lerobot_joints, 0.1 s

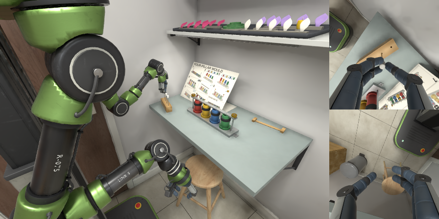R joints -8 -39 133 -41 -76 -105, 272 -271 860, 10 -3 -99, -47 88 -8, 34, tips 0 -26 146, 12 25 146, -12 25 147. L joints 11 16 106 -17 -78 -160, 602 364 992, 10 6 -99, 82 56 12, 2, tips 0 10 145, 12 -9 146, -12 -10 147. Torso joints 665. Base. Camera 51 -568 1484, 43 74 -52, 84 -54 -8
{"right_j1.pos": -8.1, "right_j2.pos": -39.1, "right_j3.pos": 132.9, "right_j4.pos": -41.1, "right_j5.pos": -75.7, "right_j6.pos": -104.7, "right_grip.pos": 27, "right_thumb_x.pos": 0.0, "right_thumb_y.pos": -25.8, "right_thumb_z.pos": 145.7, "right_index_x.pos": 11.5, "right_index_y.pos": 25.5, "right_index_z.pos": 146.5, "right_middle_x.pos": -11.5, "right_middle_y.pos": 25.1, "right_middle_z.pos": 147.0, "left_j1.pos": 11.4, "left_j2.pos": 16.0, "left_j3.pos": 106.0, "left_j4.pos": -16.6, "left_j5.pos": -78.1, "left_j6.pos": -160.3, "left_grip.pos": 2, "left_thumb_x.pos": 0.0, "left_thumb_y.pos": 9.9, "left_thumb_z.pos": 144.9, "left_index_x.pos": 11.5, "left_index_y.pos": -9.3, "left_index_z.pos": 145.9, "left_middle_x.pos": -11.5, "left_middle_y.pos": -9.9, "left_middle_z.pos": 146.6, "t1.pos": 664.9, "forward.pos": 0.0, "left.pos": 0.0, "turn_left.pos": 0.0}

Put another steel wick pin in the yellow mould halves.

{"right_j1.pos": -8.1, "right_j2.pos": -39.1, "right_j3.pos": 132.9, "right_j4.pos": -41.1, "right_j5.pos": -75.7, "right_j6.pos": -104.7, "right_grip.pos": 27, "right_thumb_x.pos": 0.0, "right_thumb_y.pos": -25.8, "right_thumb_z.pos": 145.7, "right_index_x.pos": 11.5, "right_index_y.pos": 25.6, "right_index_z.pos": 146.4, "right_middle_x.pos": -11.5, "right_middle_y.pos": 25.2, "right_middle_z.pos": 147.0, "left_j1.pos": 11.5, "left_j2.pos": 18.2, "left_j3.pos": 108.5, "left_j4.pos": -16.4, "left_j5.pos": -82.5, "left_j6.pos": -161.6, "left_grip.pos": 0, "left_thumb_x.pos": 0.0, "left_thumb_y.pos": 3.2, "left_thumb_z.pos": 142.2, "left_index_x.pos": 11.5, "left_index_y.pos": -3.8, "left_index_z.pos": 144.2, "left_middle_x.pos": -11.5, "left_middle_y.pos": -4.1, "left_middle_z.pos": 144.4, "t1.pos": 664.9, "forward.pos": 0.0, "left.pos": 0.0, "turn_left.pos": 0.0}
